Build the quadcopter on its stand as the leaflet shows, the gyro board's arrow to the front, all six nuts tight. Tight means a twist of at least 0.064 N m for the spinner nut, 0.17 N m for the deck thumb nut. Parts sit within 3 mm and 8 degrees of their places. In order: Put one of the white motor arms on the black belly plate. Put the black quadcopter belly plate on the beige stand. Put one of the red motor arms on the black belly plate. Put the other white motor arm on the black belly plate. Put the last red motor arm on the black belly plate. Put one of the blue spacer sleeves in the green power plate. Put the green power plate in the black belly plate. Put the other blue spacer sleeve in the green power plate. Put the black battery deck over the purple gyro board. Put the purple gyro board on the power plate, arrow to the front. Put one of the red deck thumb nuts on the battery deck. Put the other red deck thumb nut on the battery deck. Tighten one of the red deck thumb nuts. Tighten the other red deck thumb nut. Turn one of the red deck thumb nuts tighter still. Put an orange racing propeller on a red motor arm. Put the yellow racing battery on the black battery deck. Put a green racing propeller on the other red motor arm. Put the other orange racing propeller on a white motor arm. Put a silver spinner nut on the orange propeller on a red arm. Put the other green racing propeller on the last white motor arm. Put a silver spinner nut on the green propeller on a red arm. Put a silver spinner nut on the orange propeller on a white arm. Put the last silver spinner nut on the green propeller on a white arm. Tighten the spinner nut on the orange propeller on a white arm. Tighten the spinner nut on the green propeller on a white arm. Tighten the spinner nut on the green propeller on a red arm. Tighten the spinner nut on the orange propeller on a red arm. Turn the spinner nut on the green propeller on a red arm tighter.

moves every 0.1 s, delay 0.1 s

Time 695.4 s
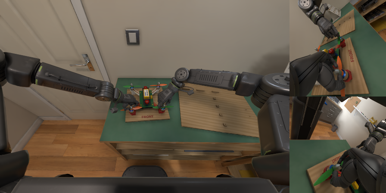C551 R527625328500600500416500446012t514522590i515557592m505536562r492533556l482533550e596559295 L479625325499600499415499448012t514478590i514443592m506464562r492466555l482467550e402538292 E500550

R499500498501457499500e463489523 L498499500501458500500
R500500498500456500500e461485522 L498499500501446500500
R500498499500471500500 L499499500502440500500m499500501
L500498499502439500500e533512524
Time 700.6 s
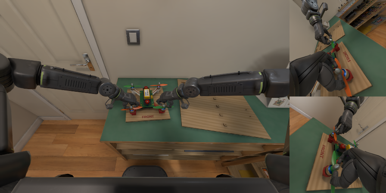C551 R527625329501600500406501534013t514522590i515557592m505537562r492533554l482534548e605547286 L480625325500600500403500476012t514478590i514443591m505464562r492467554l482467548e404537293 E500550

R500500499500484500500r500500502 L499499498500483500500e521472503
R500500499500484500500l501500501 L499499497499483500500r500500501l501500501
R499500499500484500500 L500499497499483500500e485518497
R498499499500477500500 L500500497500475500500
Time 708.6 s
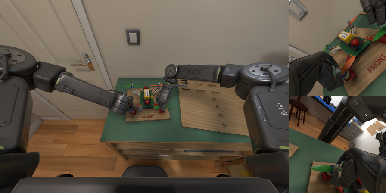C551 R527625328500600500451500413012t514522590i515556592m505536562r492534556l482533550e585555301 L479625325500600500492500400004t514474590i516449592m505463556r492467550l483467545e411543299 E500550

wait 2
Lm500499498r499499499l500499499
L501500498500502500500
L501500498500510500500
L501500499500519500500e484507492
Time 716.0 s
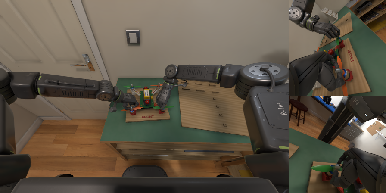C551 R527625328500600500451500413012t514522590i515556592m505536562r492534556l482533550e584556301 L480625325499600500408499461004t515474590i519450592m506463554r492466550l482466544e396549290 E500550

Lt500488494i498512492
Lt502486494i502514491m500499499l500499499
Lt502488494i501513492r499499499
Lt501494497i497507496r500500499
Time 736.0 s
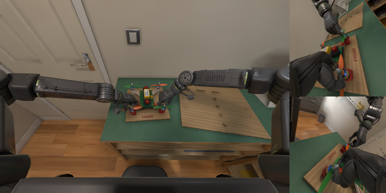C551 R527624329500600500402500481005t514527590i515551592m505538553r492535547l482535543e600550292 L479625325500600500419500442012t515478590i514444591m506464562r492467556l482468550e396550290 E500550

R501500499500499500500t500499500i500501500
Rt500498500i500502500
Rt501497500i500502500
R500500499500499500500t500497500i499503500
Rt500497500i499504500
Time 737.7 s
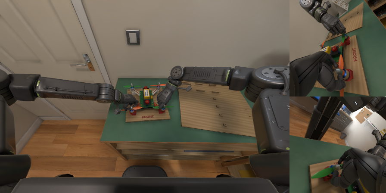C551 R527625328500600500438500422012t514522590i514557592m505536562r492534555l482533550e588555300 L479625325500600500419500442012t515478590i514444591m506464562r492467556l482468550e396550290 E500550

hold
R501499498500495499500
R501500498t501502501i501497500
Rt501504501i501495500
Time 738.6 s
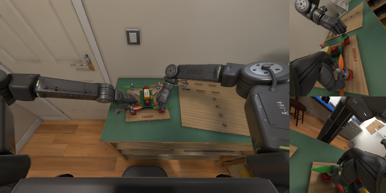C551 R527625328501600500449500414005t514526590i515551592m506536562r492534555l482533550e585554302 L479625325500600500419500442012t515478590i514444591m506464562r492467556l482468550e396550290 E500550

Rt501508495i502490494m500500497r500500497l501500498
R501499499500501500500t501512495i502487493
R501499500500510500500t501510495m500500497l501500498
R501499500500517500500t502512495i503486493m500500497r500500498l501500498
R501499500500516501500i503486492r500500498
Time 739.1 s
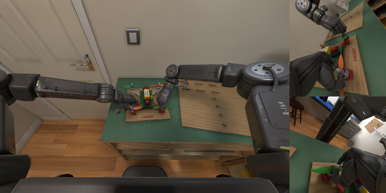C551 R527625328501600500441500419004t514527590i515551592m506536558r492534552l483533547e587554301 L479625325500600500419500442012t515478590i514444591m506464562r492467556l482468550e396550290 E500550

Rm500500497r500500498l500500498
R500500499500504500500r500500498l500500498
hold
Rm500500498r500500498l500501498
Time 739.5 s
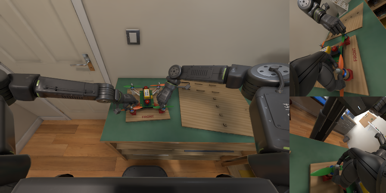C551 R527625328501600500435500424004t513527590i515551592m506536555r492534549l482533545e588554300 L479625325500600500419500442012t515478590i514444591m506464562r492467556l482468550e396550290 E500550

hold
R501500499500502500500
R501500499500509500500m500501499r500501499l500501499
R501500500500516500500e509498495
R501500500501514500500
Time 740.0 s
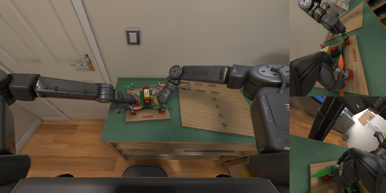C551 R527625328501600500429500430005t513527590i515551592m506537553r492535548l482534543e590554299 L479625325500600500419500442012t515478590i514444591m506464562r492467556l482468550e396550290 E500550

hold
Rr499501499
R500500499500501501500
hold
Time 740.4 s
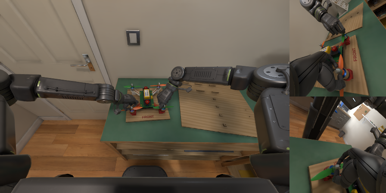C551 R527626328500600500424500435005t512527590i515551592m506537553r491535547l482535543e592554298 L479626326500600500419500442012t515478590i514444591m506464562r492467556l482468550e396551290 E500550

Rt504509496i502489494 L501499499
R501500499500500500500t501503499i500496499
R501500499500499500500t500499500i500501500
Rt499498500
R500500499500498500500t500498500i500502500
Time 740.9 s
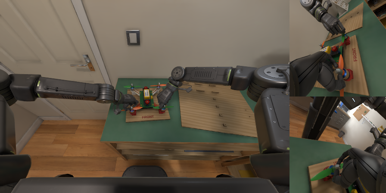C551 R527625328500600500424500435006t512526590i516552592m506537553r491535547l482535543e592554298 L480626325500600500419500442012t515478590i514444591m506464562r492467556l482468550e396551290 E500550

Rt500497500i500503500
Rt500496500i499504500
Rt500498500
Rt501499500m500499504r500499504l500500502
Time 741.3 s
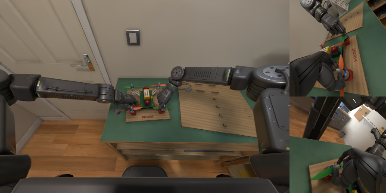C551 R527626328500600500425500434011t512522590i515556592m506537553r491535547l482535543e591554298 L479626325500600500419500442012t515478590i514444591m506464562r492467556l482468550e396551290 E500550

Rt502500500m500500505r500499503l500499503
Ri500500499m500500505r500499506l500498505
R501500500m500500505
R502500501m500500504r500500504l500500502
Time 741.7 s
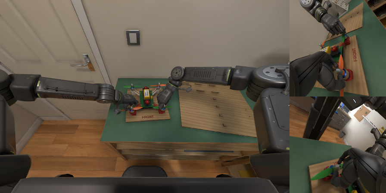C551 R527626328500600500425500434012t514522590i515556592m506537558r491534552l482533547e591554298 L479626325500600500419500442012t515478590i514444591m506464562r492467556l482468550e396551290 E500550

R503499502l501500501
R503499502m500500502l501500501
Rr500500501
Ri499500500l500500501
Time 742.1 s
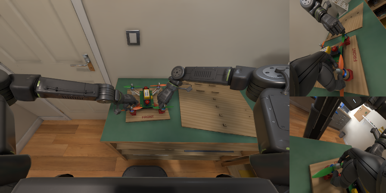C551 R528626329500600500425500434012t514522590i515557592m506537562r491534555l482533549e591555298 L479626325500600500419500442012t515478590i514444591m506464562r492467556l482468550e396551290 E500550

Rl500500501
hold
Ri500499500
Ri500498500
hold
hold
R501500500
R502500501i500498499
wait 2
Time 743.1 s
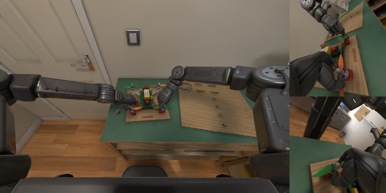C551 R528626330500600500425500434013t514522590i514558592m506537562r491534555l482533550e591555298 L480626325500600500419500442012t515478590i514444591m506464562r492467556l482468550e396551290 E500550

hold
R502500500i500497499
R503499501
Ri500496499
hold
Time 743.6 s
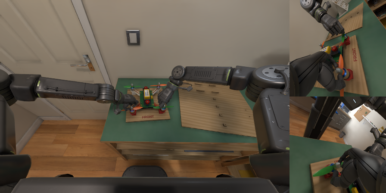C551 R528626330500600500425500434013t514522590i514558592m506537562r491534555l482533550e591555298 L480626325500600500419500442012t515478590i514444591m506464562r492467556l482468550e396551290 E500550

R502500500
Ri501495498
hold
hold
Ri501495498
Ri501494498
hold
hold
R503500501
Ri501494498
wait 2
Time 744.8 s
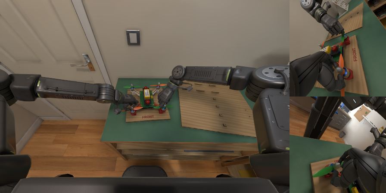C551 R529626330500600500425500434012t514522590i514557591m506537562r491534555l482533550e591555298 L480626325500600500419500442012t515478590i514444591m506464562r492467556l482468550e396551290 E500550

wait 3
R500499498
R499499496i501495499
R498499494
R498499494
hold
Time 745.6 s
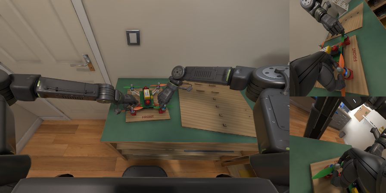C551 R528626329500600500425500434010t514522590i515553591m506537562r491534555l482533550e591555298 L479626325500600500419500442012t515478590i514444591m506464562r492467556l482468550e396551290 E500550

R499500497i500499500
R499500497i499503501
R498500497i499504501
Ri499504501
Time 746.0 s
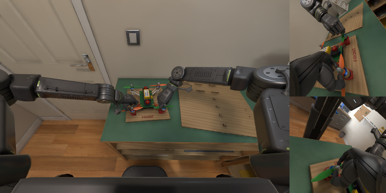C551 R527626328500600500425500434010t514522590i515554591m506537562r491534555l482533550e591555298 L479626325500600500419500442012t515478590i514444591m506464562r492467556l482468550e396551290 E500550

R499499498
R499499498
Rt501500501
hold
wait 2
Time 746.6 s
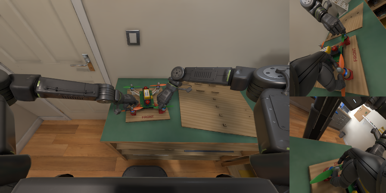C551 R527626328500600500425500434013t515521591i514557592m506537562r491534555l482533550e591555298 L479626325500600500419500442012t515478590i514444591m506464562r492467556l482468550e396551290 E500550

hold
R499500497
hold
R499499497t499501499
R499499497t499502499
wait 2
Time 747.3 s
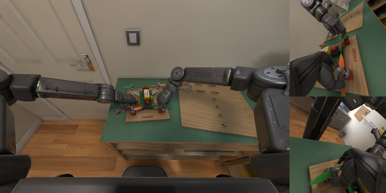C551 R526626327500600500425500434013t514521591i514557592m506537562r491534555l482533550e591555297 L479626325500600500419500442012t515478590i514444591m506464562r492467556l482468550e396551290 E500550

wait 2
R498499498t500503498e496497502
hold
Rt500504498
R499499498
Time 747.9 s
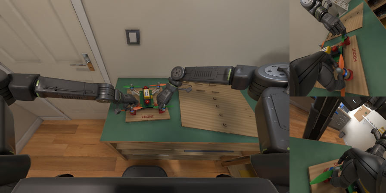C551 R526625327500600500425500434013t514521590i514557592m506537562r491534555l482533550e591553298 L479625325500600500419500442012t515478590i514444591m506464562r492467556l482468550e396550290 E500550

hold
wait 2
R501499501 L499492499
R503498502t500504499 L499484498
R503492502 L500477498
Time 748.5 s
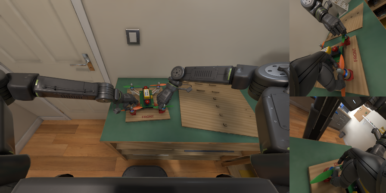C551 R527625328500600500425500434011t514523590i514557592m506537562r491534555l482533550e591553298 L479623325500600500419500442012t515478590i514444591m506464562r492467556l482468550e395549289 E500550

R502485501 L498473498
R500479500t500498501 L488467499500497500500
R501474499500501500500t500497501 L473464498500494500500t499503500i500497500e480481474
R507468498500505500500 L455470497500491500500t498509501i499491500e470488462
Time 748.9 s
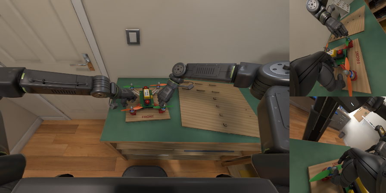C551 R527617328500600500425500434011t514523590i514557592m506537562r491534555l482533550e592550297 L473611325500600500421500438014t514479590i514442591m506464562r492467556l482468550e391543284 E500550

R514464497500510500500t500496501i500503500 L442479496500488500500t498513502i498486501
R522470496500515500500t499491501i499508500 L435489495500487500500t499515506i499484507
R529480496500519500500t499486501i499513500e528489475 L432493495500486500500e464525443
R533490496500522500500t499485506i499515506 L431496496499486501500
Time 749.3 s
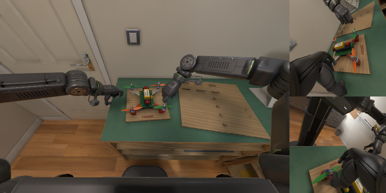C551 R534608328500600501416500446023t513515591i513564592m506537562r491534555l482533550e601545290 L455607324501600501430501428037t513494596i513425597m506464562r492467556l482468550e378546266 E500550

R535495496499523500500t499488506i499511506 L430496496499486501500t500503502i500499501
R534497496499523500500 L431496496499486501500
R534498495500523500500 L435496496500486501500
R534497495500523499500 L446497496500488501500
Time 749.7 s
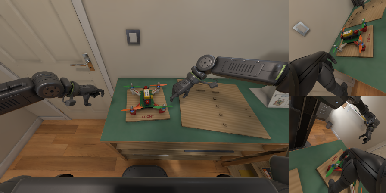C551 R546607327500600500404500472041t512503597i512575598m506537562r491534555l482533550e611545279 L431605324501600500443501418040t513497597i513424598m506464562r492467556l482468550e371555246 E500550

R535497495500523499500 L460498497500491501500
R535497496500523500500 L476499498
R534498496500522500500
R534498496499522500500
